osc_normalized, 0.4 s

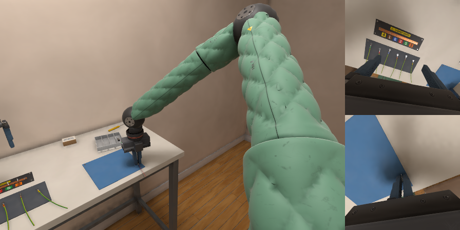R 682 -483 16, 0 0 -100, -37 -93 0, 6. L 899 -68 179, 0 0 -100, 0 -100 0, 110. Camera 125 -74 528, 60 -69 -40, -75 -66 1

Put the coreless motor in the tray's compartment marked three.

[0.127, -0.016, 0.220, 0.000, 0.000, 0.000, 0.89, 0.000, 0.000, 0.000, 0.000, 0.000, 0.000, -1.00]
